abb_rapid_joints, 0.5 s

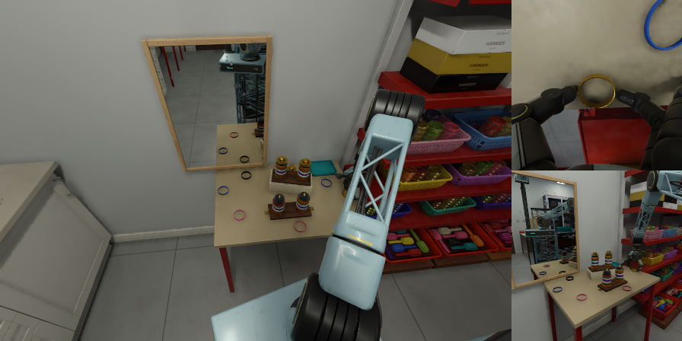R joints 46 61 -3 85 5 34 -32, 566 -558 14, 1 0 -100, 94 -34 1, 59, tips 0 -42 166, 30 123 158, 0 40 168, -30 125 157. Torso joints 542. Base. Camera 17 175 955, 66 -24 -71, -34 -94 0
MoveAbsJ [46.1,60.7,-2.7,85.2,4.6,33.9,-31.6], vmax, fine, tool0;
g_MoveTo 59.3;
Set_thumb [0.0,-42.3,166.0];
Set_index [30.3,123.3,158.3];
Set_middle [0.0,40.3,168.1];
Set_ring [-30.3,125.1,156.7];
Set_torso [541.6];
Set_base [0.0,0.0,0.0];

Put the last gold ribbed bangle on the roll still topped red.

MoveAbsJ [46.2,60.8,-2.6,85.3,4.6,33.4,-31.6], vmax, fine, tool0;
g_MoveTo 40.5;
Set_thumb [0.0,-34.5,158.4];
Set_index [30.3,125.5,155.9];
Set_middle [0.0,34.5,162.6];
Set_ring [-30.3,125.1,156.8];
